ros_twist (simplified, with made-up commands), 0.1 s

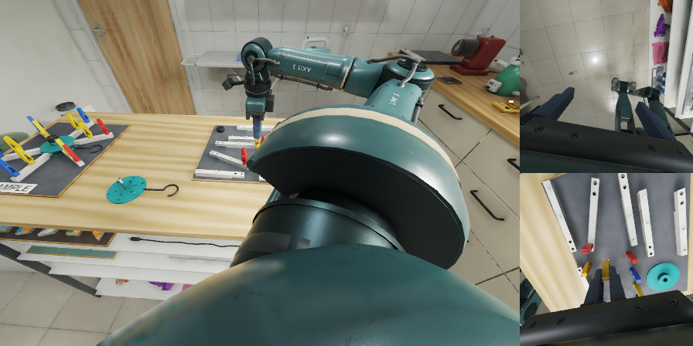R 288 -530 127, 1 0 -100, 31 -95 0, 11. L 292 320 165, 0 0 -100, 0 -100 0, 110. Base. Head -65 45. Camera 63 -74 457, 30 -64 -70, -90 -43 0

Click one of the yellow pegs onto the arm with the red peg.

right_twist: {linear: {x: 0.131, y: 0.068, z: 0.091}, angular: {x: 0.02, y: -0.06, z: -0.70}}
right_gripper: {position: 0.000}
left_twist: {linear: {x: 0.000, y: 0.000, z: 0.000}, angular: {x: 0.00, y: 0.00, z: 0.00}}
left_gripper: {position: 0.110}
cmd_vel: {linear: {x: 0.000, y: 0.000}, angular: {z: 0.00}}
head: {pan: 0.00, tilt: 0.00}
